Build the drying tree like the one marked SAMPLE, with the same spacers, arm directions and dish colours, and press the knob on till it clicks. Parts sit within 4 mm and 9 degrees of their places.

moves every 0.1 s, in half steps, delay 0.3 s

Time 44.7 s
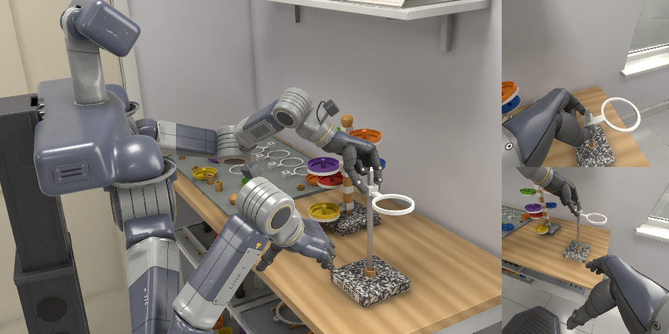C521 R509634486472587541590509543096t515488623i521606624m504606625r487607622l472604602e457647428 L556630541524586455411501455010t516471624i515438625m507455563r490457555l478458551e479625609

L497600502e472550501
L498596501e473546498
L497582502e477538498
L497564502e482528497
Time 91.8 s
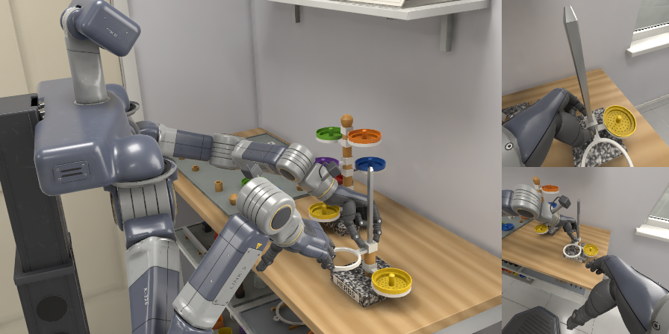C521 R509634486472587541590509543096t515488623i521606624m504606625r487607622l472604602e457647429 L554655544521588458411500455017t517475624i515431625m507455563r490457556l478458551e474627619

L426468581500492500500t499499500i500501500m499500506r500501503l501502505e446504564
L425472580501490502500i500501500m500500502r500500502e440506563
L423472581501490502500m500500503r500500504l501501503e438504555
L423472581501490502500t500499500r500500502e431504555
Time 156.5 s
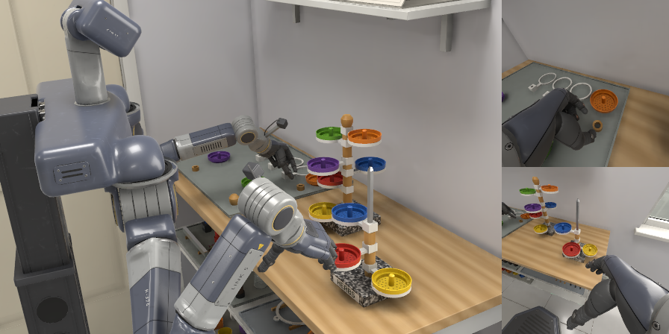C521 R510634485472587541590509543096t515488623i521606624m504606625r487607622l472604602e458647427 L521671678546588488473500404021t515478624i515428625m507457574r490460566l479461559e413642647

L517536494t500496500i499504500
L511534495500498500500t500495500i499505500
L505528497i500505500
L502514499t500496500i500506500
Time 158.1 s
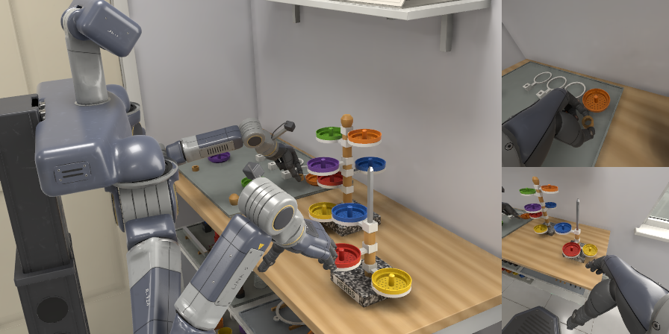C521 R510634486472587541590509543096t515488623i521606624m504606625r487607622l472604602e458647427 L526667672546588488474500404011t515473625i515437626m507456569r490460561l479460555e418641648

L490430416500502500500e527478509
L490428416t501493498i501507498e534472509
L490428416498502501500t501492498m500500499r500499499
L492430415498504501500
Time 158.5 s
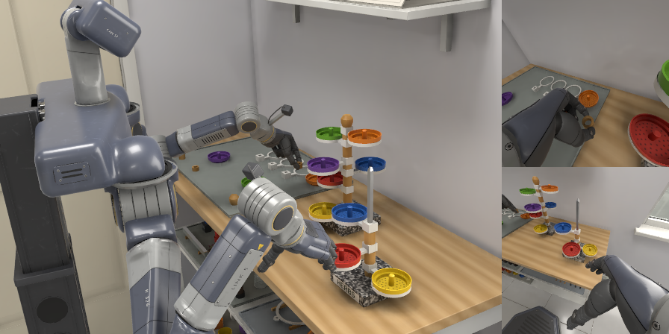C521 R510634485472587541590509543096t515488623i521606624m504606625r487607622l472604602e458647427 L524652654546588488473501404011t515473625i516437626m507456568r490459561l479459554e421636650

L495430416500508500500l500500499
L499432416500512500500r500500499e557458500
L503434414498518501500e557450500
L509436412498524501500t500494499
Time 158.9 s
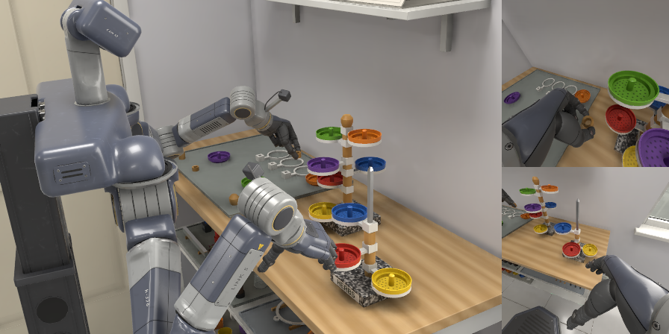C521 R510634485472587541590509543096t515488623i521606624m504606625r487607622l472604602e458647427 L522636636545588486470501405011t515473624i516437626m507456567r490458560l479459554e431630651

L514442413500530500500i500506498l500500501
L519450420500534500500i500506499r500500501
L522458425500536500500t501494499m500500501e541470486
L528462424500538500500t501493499e542470484
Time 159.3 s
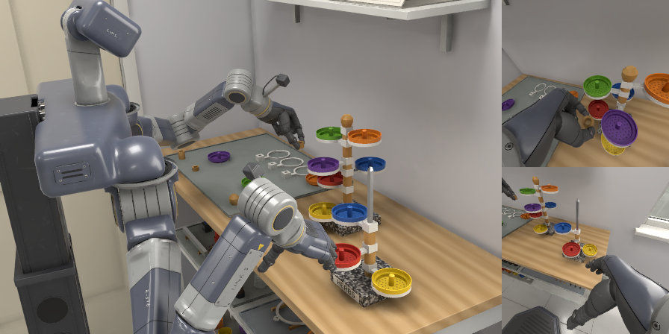C521 R510634485472587541590509543096t515488623i521606624m504606625r487607622l472604602e458647427 L525623617542588479454500411011t515473624i515437626m507456567r490458559l478459554e444620650

L533464416500536500500t501494499e547474478
L536470410499534498500e554476466
L538474406499530498500e557478460
L539478403498524501500e560476453
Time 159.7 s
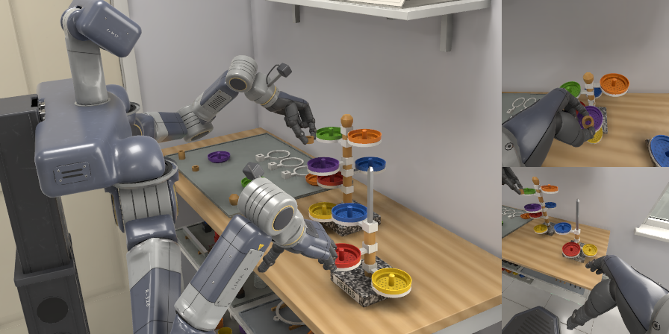C521 R510634485472587541590509543096t515488623i521606624m504606625r487607622l472604602e458647427 L531614599534589469432500427011t515472625i515436626m507456568r490458560l478459554e454614646

L540482402500520500500e561474446
L540486402499518498500e556478442
L540488402499516498500e550482441
L540490405499514498500e549476434
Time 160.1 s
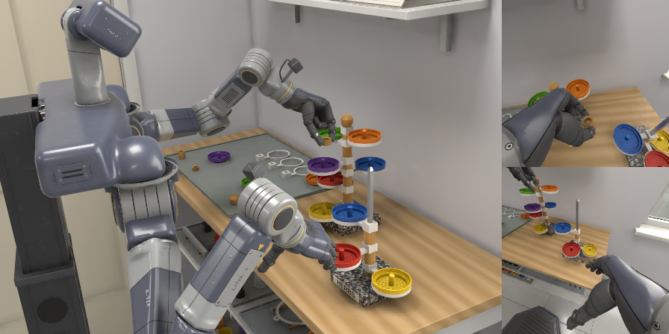C521 R510634485472587541590509543096t515488623i521606624m504606625r487607622l472604602e458647427 L539610578527589463419500441011t515472625i515436626m507456568r490458560l478459554e467608635

L540492405499514498500
L539492407499514498500
L535490417500512500500t500493499i501507498
L525492438500508500500t500493498i501508497m500500499
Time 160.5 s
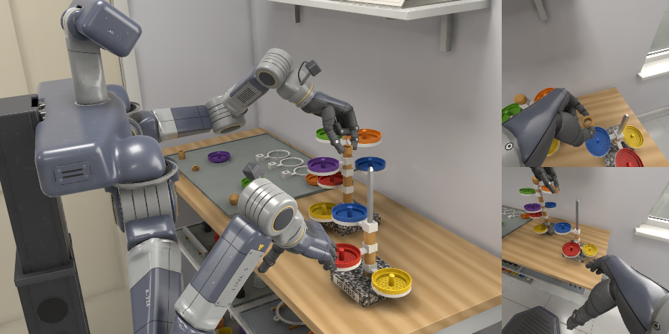C521 R510634485472587541590509543096t515488623i521606624m504606625r487607622l472604602e458647427 L549608556522589459413500451011t515472625i515436626m507456568r490458560l478459554e478603621

L513494461499506498500t500494499i501507498r499500499e512488469
L506498482i501506499
L500498496
Lm499500501r500500501
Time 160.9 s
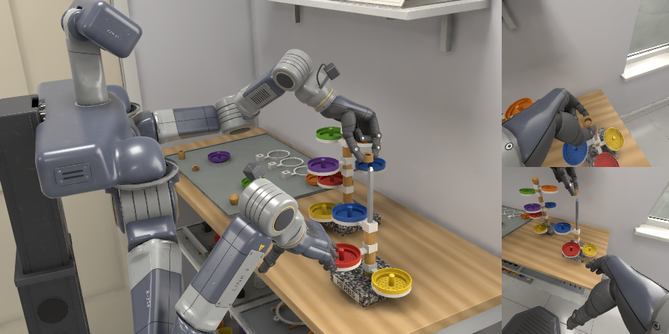C521 R510634485472587541590509543096t515488623i521606624m504606625r487607622l472604602e458647427 L555606541519589458409499458011t515473625i515437626m507456567r490458560l478459554e483600609

Li501506498
L498498501
hold
L497500502
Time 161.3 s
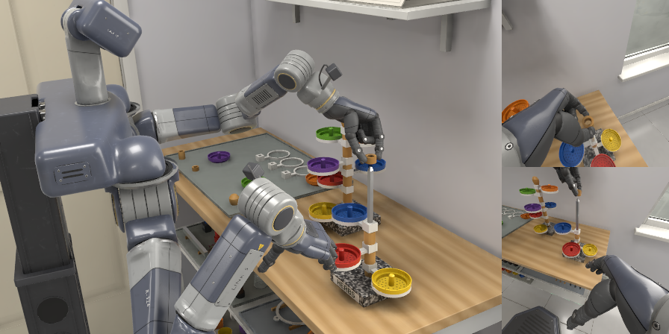C521 R510634485472587541590509543096t515488623i521606624m504606625r487607622l472604602e458647427 L556606540519588458409500458011t515473625i515437626m506456568r490458560l478459555e483600609

L497512502t501493498i501507498
L498526501t501492498m500500499r500500499
L498534501l501500499
L499540503
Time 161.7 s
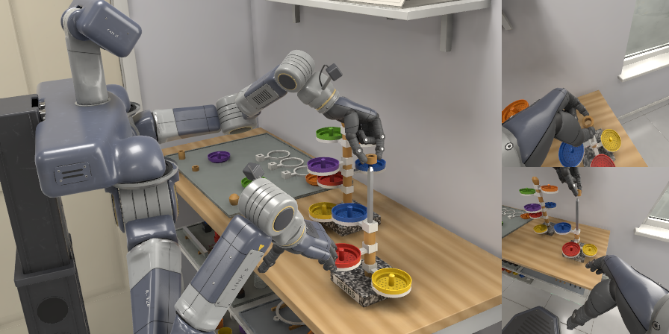C521 R510634485472587541590509543096t515488623i521606624m504606625r487607622l472604602e458647427 L556607540519588458409500458011t515473625i516437626m506456568r490458561l478459555e483600609

L498556501m500500499r500500499
L497572502e491542512
L498586501e490542514
L498590501
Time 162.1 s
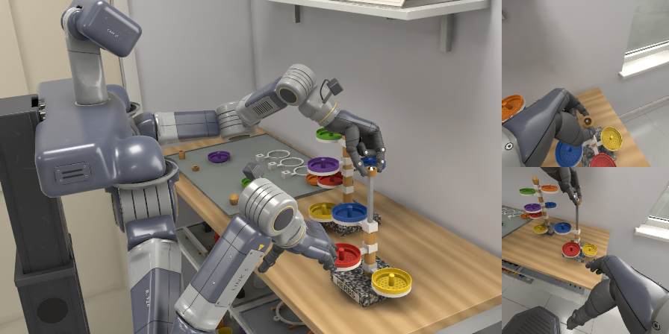C521 R510634485472587541590509543096t515488623i521606624m504606625r487607622l472604602e458647427 L556617540519588458409500458011t515472625i516437626m506456567r490459559l479459554e483607610

L497578502
L497560502
L497540502
L497526502
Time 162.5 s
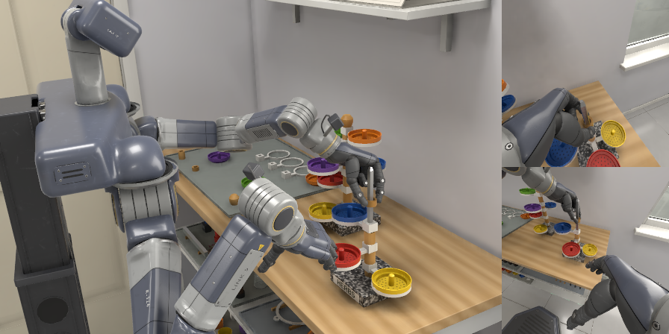C521 R510634485472587541590509543096t515488623i521606624m504606625r487607622l472604602e458647427 L556636540519588458409500458011t515472625i516437626m506456567r490459559l479459554e480617613

L497512502
hold
L498500501
hold
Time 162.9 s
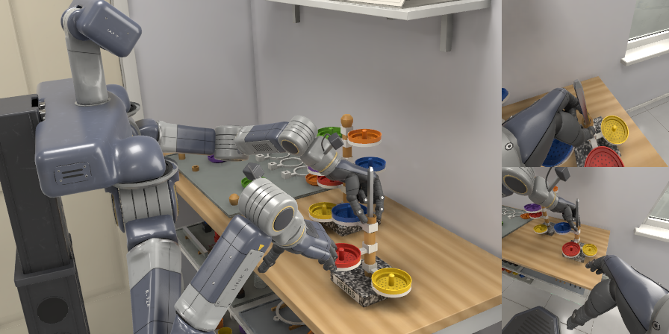C521 R510634485472587541590509543096t515488623i521606624m504606625r487607622l472604602e458647427 L556642540519588457409500458011t515472625i516437626m506456567r490459559l479459554e479621613

hold
Lt501494499i500505499
L498496501t500498500i500502500
Lt500501500i500499500
L496492505t500502500i500498500
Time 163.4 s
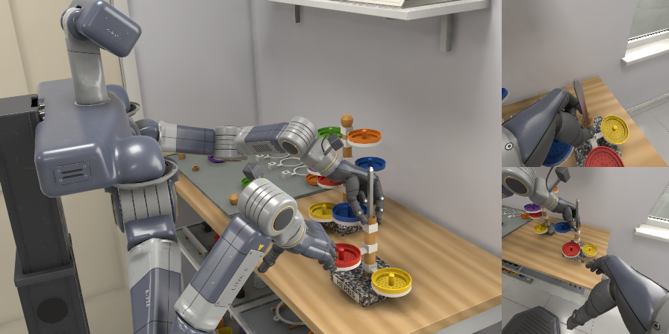C521 R510634485472587541590509543096t515488623i521606624m504606625r487607622l472604602e458647427 L556642540519588457409500458011t515472625i516437626m506456567r490459559l479459554e479621613

L486480523t500503500i500497500e494490520
L475466544t500504500i500496500e487486536
L461462569500496500500t500504500i500493500m500500502r500500502l500500502e474492554
L448462584500494500500m500499504e464498563
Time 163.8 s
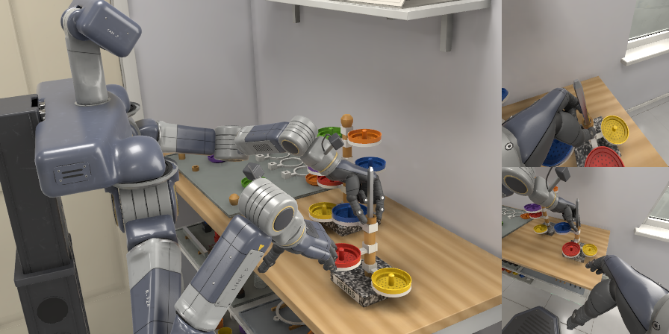C521 R510634485472587541590509543096t515488623i521606624m504606625r487607622l472604602e458647427 L556641541519588457409500458014t516475625i516435626m506456566r490459559l479459554e478620615

L443468590500492500500e456502565
L438474590500490500500m500500505r500500502l500500502e449506565
L437478591500488500500m500500502e443506564
L437478591500488500500m500500502r500500502l500500502
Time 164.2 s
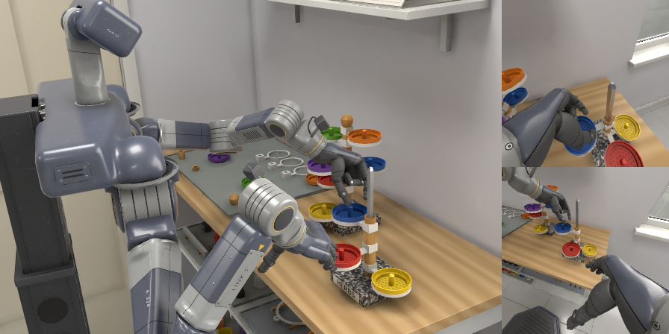C521 R510634485472587541590509543096t515488623i521606624m504606625r487607622l472604602e458647427 L547633556521588458411500455021t515478625i516428626m506456569r490459561l478459555e470619628

L435478592498488501500m500500502r500500502
L435478592499488503500r500500502l500500501e431508552
L439480595501486502500e431506545
L441484595500484500500r500501501e425508542
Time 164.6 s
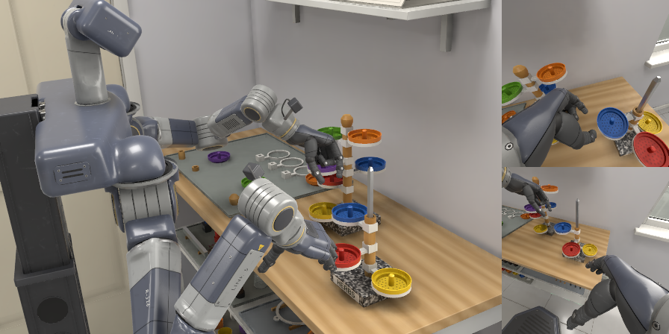C521 R510634485472587541590509543096t515488623i521606624m504606625r487607622l472604602e458647427 L534629576525588460415501447022t515479625i516428626m506456572r490459563l478460557e457622641

L447496597500480500500r500501501l501501501
L454504600500476500500
L463514603501472502500r500500501e427522519
L470522603501468502500l500501501e432522512
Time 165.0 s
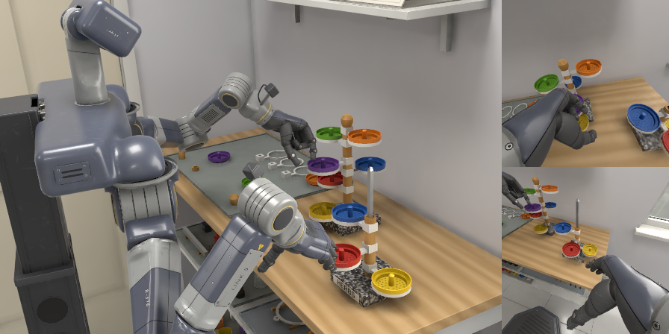C521 R510634485472587541590509543096t515488623i521606624m504606625r487607622l472604602e458647427 L522625597530588463422500438022t515479625i516428626m506456574r490459565l478460558e441624650

L479534598500466500500e440528502
L486540596500464500500e450530498
L490544593500462500500e461526494
L493546591500462500500e469526491
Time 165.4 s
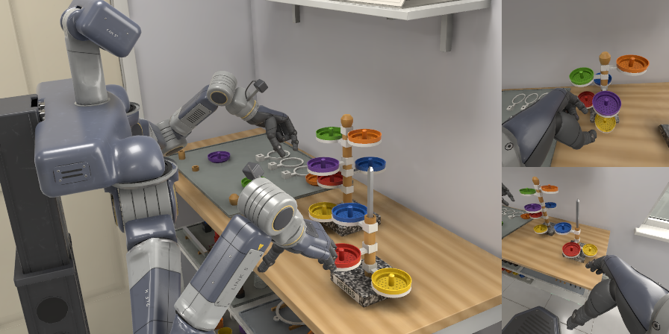C521 R510634485472587541590509543096t515488623i521606624m504606625r487607622l472604602e458647427 L515629619537588471437500422022t515479625i516428626m506456574r490460566l479461559e426630652

L496546588500462500500e476522491
L496546588503462501500e483518492
L496546588503462501500e489518493
L495548590500462500500e495516492
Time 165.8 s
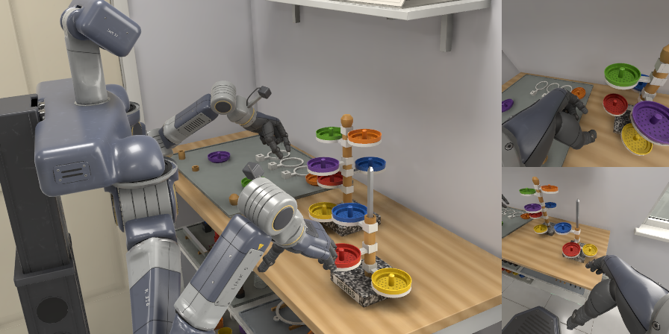C521 R510634485472587541590509543096t515488623i521606624m504606625r487607622l472604602e458647427 L513639640543588481461499408022t515479625i516428626m506456574r490459566l478461560e418636651

L497546589500462500500e500514493
L496546588502462499500e505510492
L496546588502462499500e510508494
L496546588500462500500e518504496
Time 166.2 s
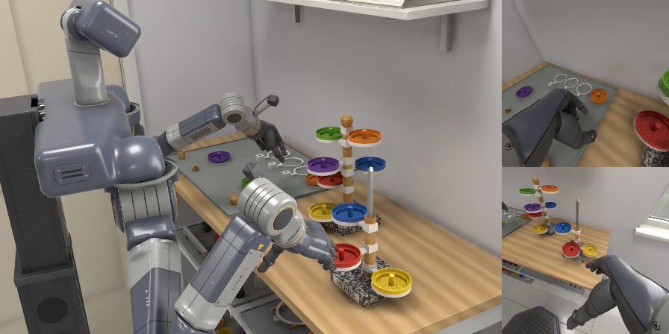C521 R510634485472587541590509543096t515488623i521606624m504606625r487607622l472604602e458647427 L513649660546588494489499401022t515479625i516428626m506456574r490459566l478461560e416639649

L498546588500462500500e526502496
L497544586502462499500e531498497
L496540578502466499500e532496499
L498532565502470499500e532494499
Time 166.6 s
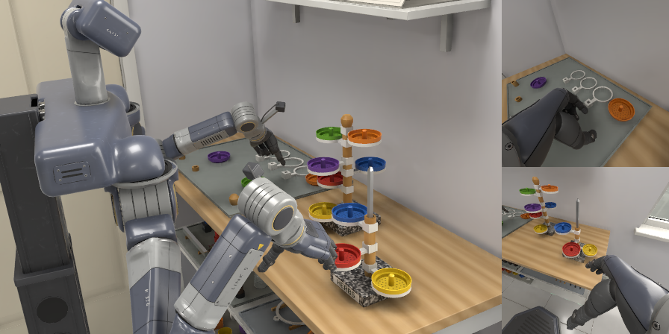C521 R510634485472587541590509543096t515488623i521606624m504606625r487607622l472604602e458647427 L512660680546588508517499402022t515479625i516428626m506456574r490459566l478461560e420640648

L497520544502480499500e526492500
L497510525500488500500
L497504511
L499502506
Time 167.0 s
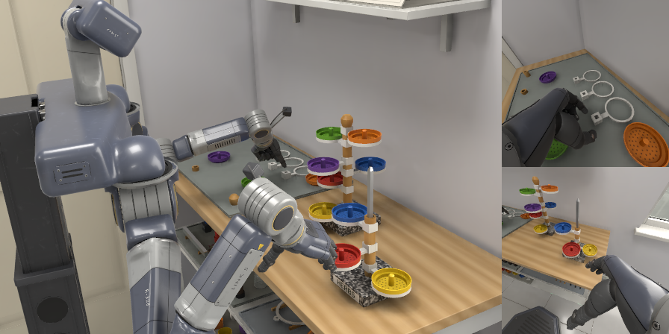C521 R510634486472587541590509543096t515488623i521606624m504606625r487607622l472604602e458647427 L512669697543588519541500409022t515479625i516428626m506456574r490459566l478461560e425639648

L498500501
hold
hold
hold
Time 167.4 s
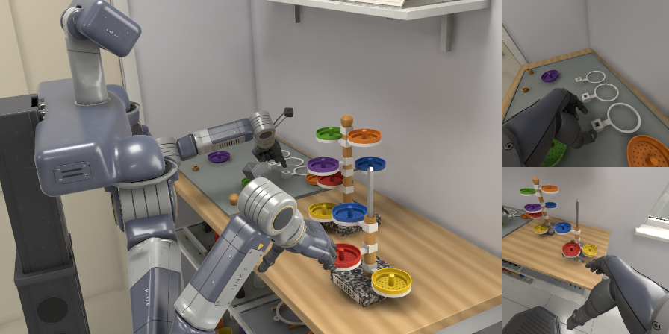C521 R510634485472587541590509543096t515488623i521606624m504606625r487607622l472604602e458647427 L512670699542588520544500410022t515479625i516428626m506456574r490459566l478461560e426639648

L508514505500498500500
L517528508
L519536507
L516536507t499494500i499506500
L510532505502500499500
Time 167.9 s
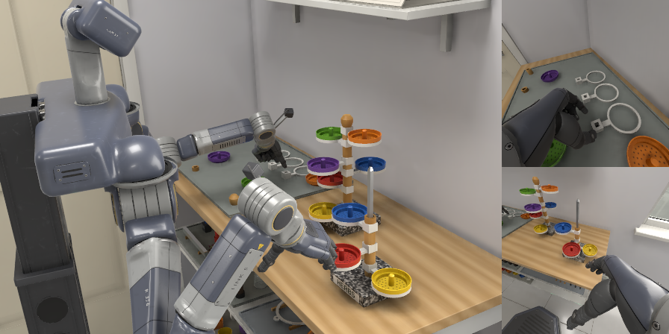C521 R510634485472587541590509543096t515488623i521606624m504606625r487607622l472604602e458647427 L513672700542588520544500410022t515479625i516428626m506456574r490459566l478461560e429639647

L504526502t500494499i500507499
L500516500t500494499i500508499
Lt500495500
Lt500501500i500501500
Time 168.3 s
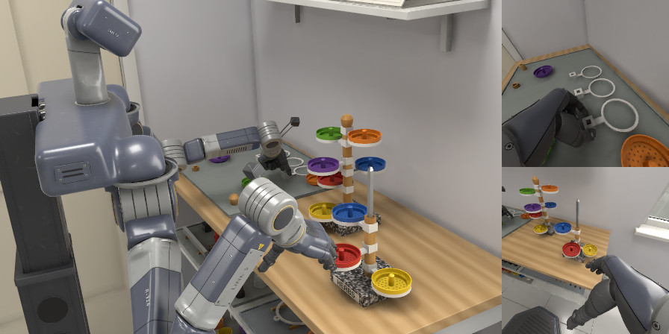C521 R510634485472587541590509543096t515488623i521606624m504606625r487607622l472604602e458647427 L517680702542588521544500410015t515474625i515433626m506456574r490459566l478461560e431640645

L497500499t501493498i501507498m500500499r500500499l501499499
Lt501486495i502513495m500500497r500500497l501500497
Lt502482494i503517494l501500497
Lm500500497r500500497l501500497
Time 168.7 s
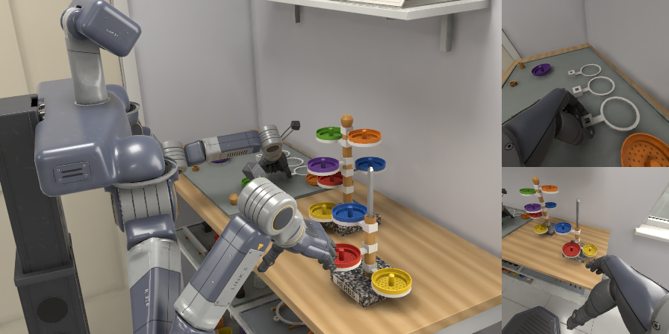C521 R510634485472587541590509543096t515488623i521606624m504606625r487607622l472604602e458647427 L517681702542588521544500410011t515472624i515436625m506456574r490459566l479461560e431641645

L499494498t502482495i503517495m500500497r500500497l501500497
L499472498m500500497r500500497
L501444497t501483495i502517494m500500497r500500497l500500498e501478513
L502422485500506500500e497472518
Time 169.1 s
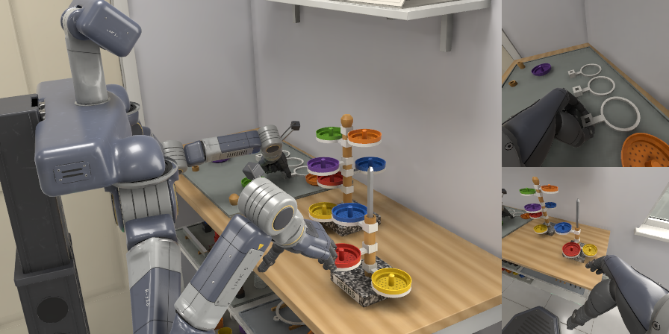C521 R510634485472587541590509543096t515488623i521606624m504606625r487607622l472604602e458647427 L517681702542588521544500410009t515471624i516437625m506456570r490460562l479461556e431641645

L506408468502512499500m500500497r500499497l500499498e494474518
L510406451502516496500e492478514
L512408443502518496500m500500497l500499498e496480512
L514410442502520496500m500500497r499499498l500499499e500478512
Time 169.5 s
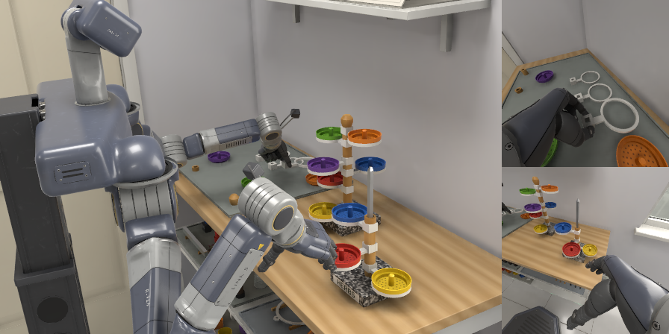C521 R510634486472587541590509543096t515488623i521606624m504606625r487607622l472604602e458647427 L518666698543588520540501408009t515470624i515437625m506456567r490460559l479461553e430636648

L515412441502522496500e505474511
L515412441502522496500e509470511
L515412441502520496500m500499500r500498499l500499499e514466510
L514412439501520494500e517466508
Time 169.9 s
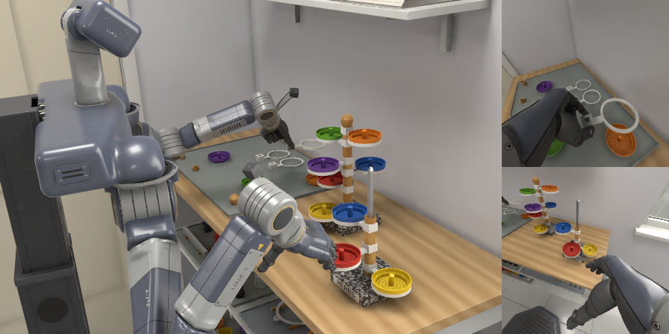C521 R510634485472587541590509543096t515488623i521606624m504606625r487607622l472604602e458647427 L521646686549586515526502404009t515470624i515437625m507456563r490458557l479459551e430631651

L514410439501522494500e520464506
L515412441501522494500e525458506
L515412441502522496500
L515414441502522496500
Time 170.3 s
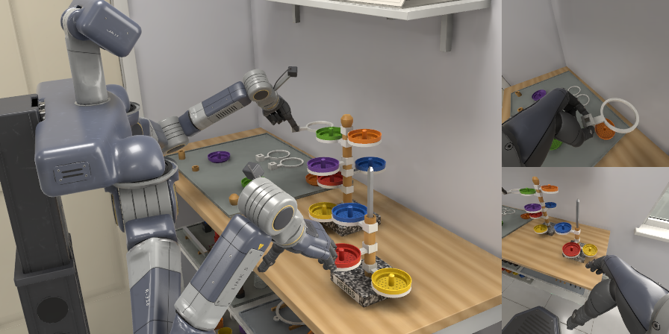C521 R510634485472587541590509543096t515488623i521606624m504606625r487607622l472604602e458647427 L525627672553584508511503401009t515470624i515437625m507455563r490457556l478458551e433624653

L515416437500522496500
L518422430500524496500e535454495
L520432422501528497500e535454492
L522446414502530499500e536468487
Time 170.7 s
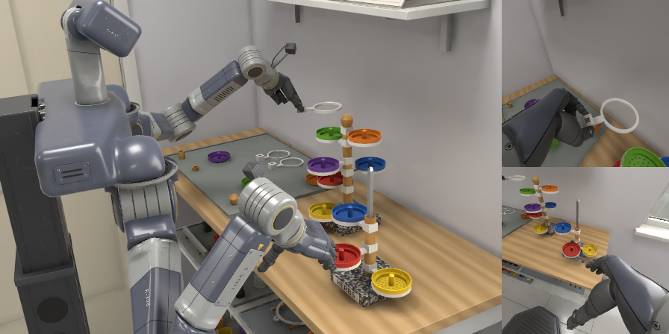C521 R510634485472587541590509543096t515488623i521606624m504606625r487607622l472604602e458647427 L529608659556583500495503400009t515470624i515437625m507455563r490457556l478458551e440615653

L523458408503532501500e541474482
L524474403501532502500e539480480
L525488400501534502500e538488478
L525496400504534502500e539494476
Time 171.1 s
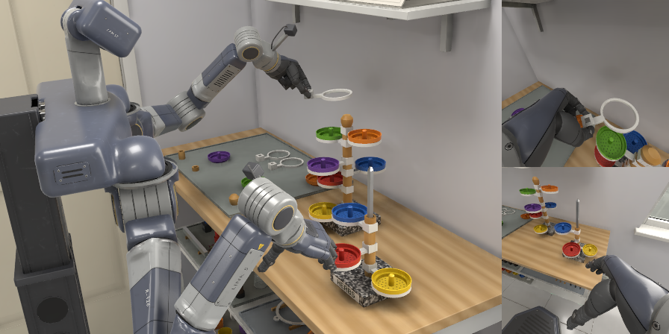C521 R510634485472587541590509543096t515488623i521606624m504606625r487607622l472604602e458647427 L534596640555582489473505404009t515470624i515437625m507455563r490457556l478458551e447607651

L525504400504534502500e540496473
L525506397502534503500e540498470
L527508399504534502500e541496467
L527508399504534502500e542496465
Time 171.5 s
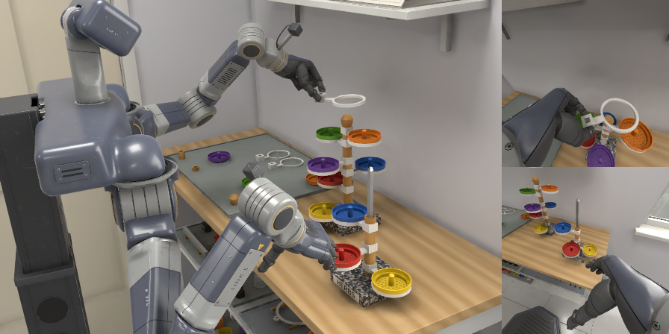C521 R510634485472587541590509543096t515488623i521606624m504606625r487607622l472604602e457647427 L540595617549584477449506414009t515470624i515437625m507455563r490457556l478458551e456604645

L525506400504534502500e542494462
L524506398504534502500e540494461
L524506398504532502500e541496456
L524508398504528502500e542492450
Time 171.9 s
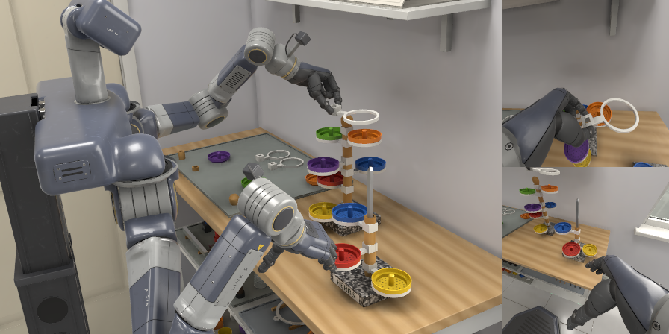C521 R510634485472587541590509543096t515488623i521606624m504606625r487607622l472604602e458647427 L546597594540586468429507430009t515470624i515437625m507455563r490457556l478458551e465603638

L522512399502526503500e538496451
L519512399499522503500e537496446
L517514398499516503500e537492442
L514518397498512504500
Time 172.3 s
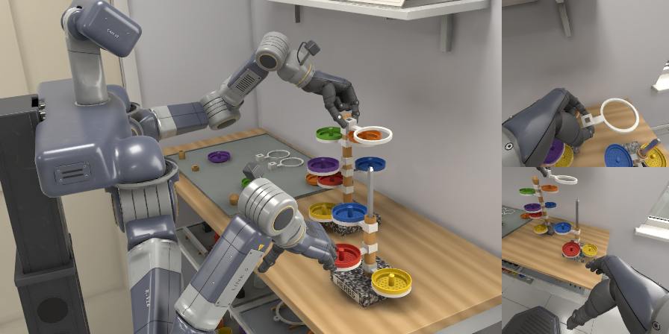C521 R510634485472587541590509543096t515488623i521606624m504606625r487607622l472604602e458647427 L551599571530588463415506448009t515470624i515437625m507455563r490457556l478458551e474602628

L513518403496508505500
L510518421496502505500
L505512443498500504500
L498506471
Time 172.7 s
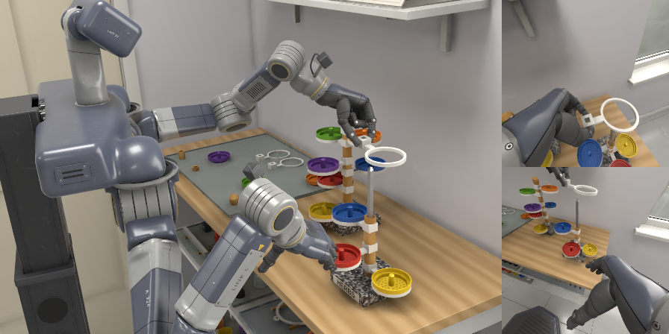C521 R510634485472587541590509543096t515488623i521606624m504606625r487607622l472604602e458647427 L555603549522588459410503456009t515470624i515437625m507455563r490457556l478458551e481601614

L496502490
hold
hold
hold
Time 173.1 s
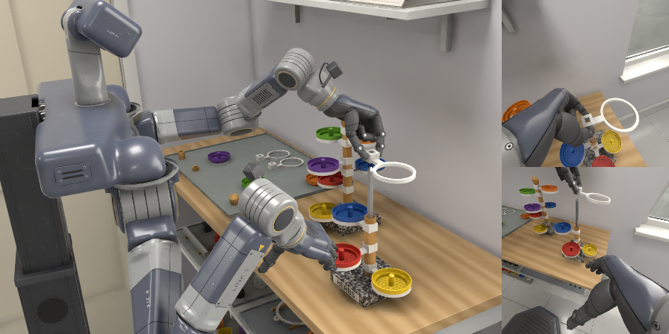C521 R510634485472587541590509543096t515488623i521606624m504606625r487607622l472604602e458647427 L556605540521589458410501456009t515470624i515437625m507455563r490457556l478458551e484601607

hold
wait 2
L496498505
hold
hold
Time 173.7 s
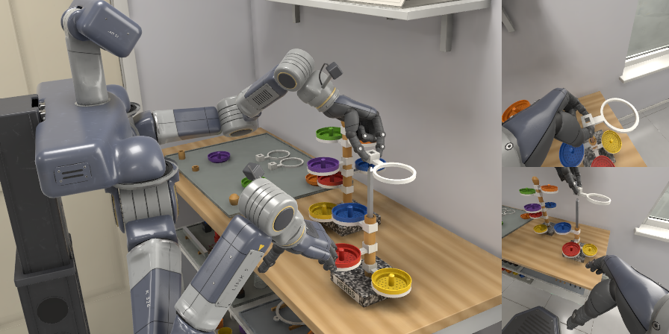C521 R510634485472587541590509543096t515488623i521606624m504606625r487607622l472604602e458647427 L556605540521588458410501456009t515470624i515437625m507455563r490457556l478458551e484601607

hold
L496506500492498498500
L496516500486498497500e493524519
L495526503
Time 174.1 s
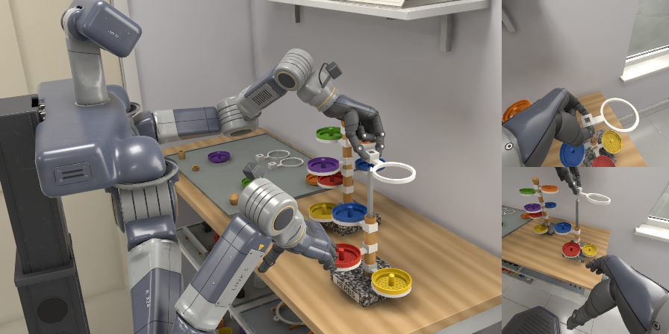C521 R510634485472587541590509543096t515488623i521606624m504606625r487607622l472604602e458647427 L556605541521588458410501456009t515470624i515437625m507455563r490457556l478458551e484601608

L497532502497500499500
L498544501
L498558501
L497576502e488544515
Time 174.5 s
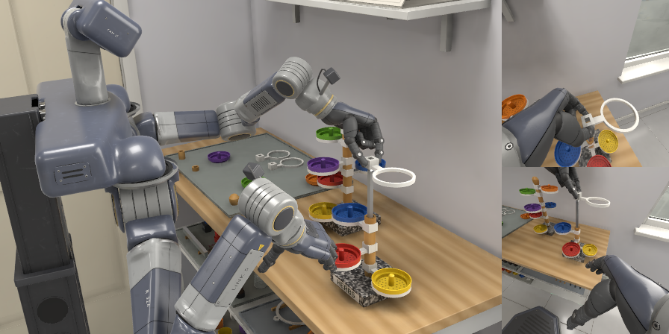C521 R510634485472587541590509543096t515488623i521606624m504606625r487607622l472604602e458647427 L556611540522585453410499456009t515471624i515437625m507455563r490457556l478458551e483606610

L497590502e485550514
L499580503e485550510
L498562501e487538506
L497544502e492522505
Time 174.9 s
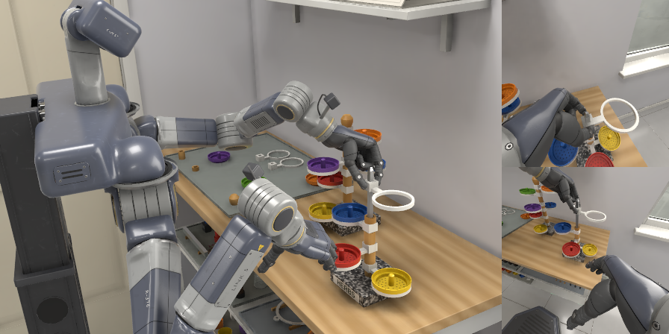C521 R510634485472587541590509543096t515488623i521606624m504606625r487607622l472604602e458647427 L556627540522585453410499456010t515471624i515437625m507455563r490457556l478458550e480615613

L497530502e493516504
L497512502
L497502502
hold
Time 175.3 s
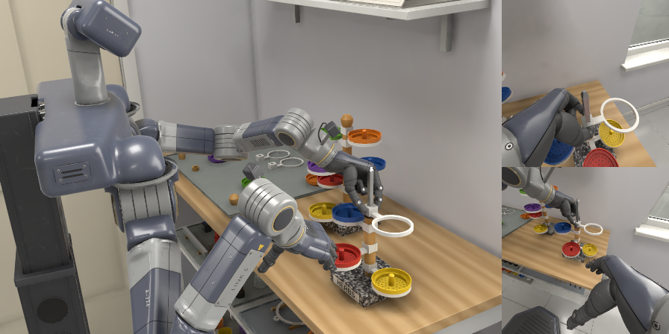C521 R510634485472587541590509543096t515488623i521606624m504606625r487607622l472604602e458647427 L556638540522585453410499456010t515471624i515438625m507455563r490457556l478458551e478622614

hold
Lt501491498i501508498
L498498501t500501500i500501500
L498496501t500502500i500499500
L496492505t500502500i500497500
L486480523t500503500i500496500
L475466544t500499500i500500499
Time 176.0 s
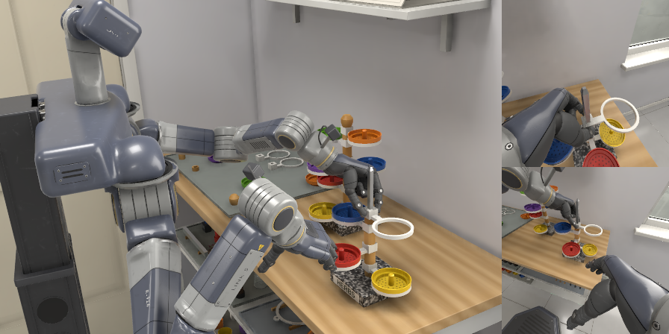C521 R510634485472587541590509543096t515488623i521606624m504606625r487607622l472604602e458647427 L556638540522585453410499456013t515473624i515436625m507455563r490457556l478458551e478622614

L462462568499498498500t500504500i500496500m500501503r500502502l500501502
L452468586497496499500t500503500i500496500m500501506r500501504l500501503e463502561
L448476594497492499500m500500506r500502507l501502506e451508568
L446484595499492498500m500500506l500501504e444512565
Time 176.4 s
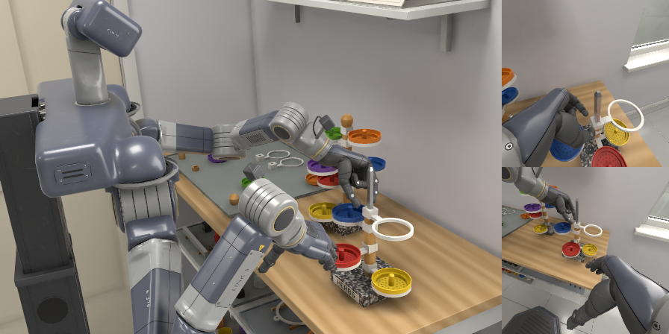C521 R510634485472587541590509543096t515488623i521606624m504606625r487607622l472604602e458647427 L551632549523585453411499455015t515475624i515434625m507455564r490457556l478458551e475622621

L444488596500492500500m500501505r500500504l500500502e438516562
L444488596498490501500t501498500i500499500m500501504r500501504l501501504e433518558
L444488596497490499500t501499500i500500501r500500502l501500502e428520552
L444490596497490499500i500499500r500501502l501501503e428520543
